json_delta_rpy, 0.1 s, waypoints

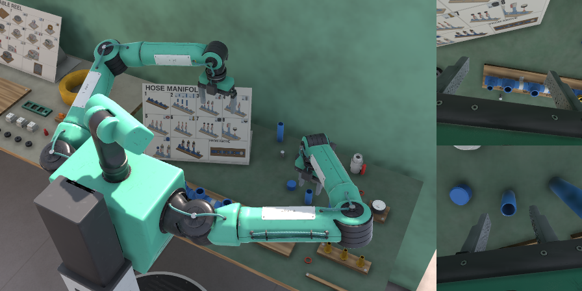R 518 -413 90, 0 0 -100, -17 -99 0, 56. L 545 -41 304, 0 0 -100, 0 -100 0, 110. Base. Camera -578 -731 1443, 59 37 -71, 49 -87 -5

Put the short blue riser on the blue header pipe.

{"right": {"position": {"x": 0.1, "y": 0.5, "z": 0.7}, "rotation": {"roll": 0.0, "pitch": -0.2, "yaw": 0.0}}, "left": {"position": {"x": -0.3, "y": 0.4, "z": 0.0}, "rotation": {"roll": -0.1, "pitch": 0.0, "yaw": 0.0}}}
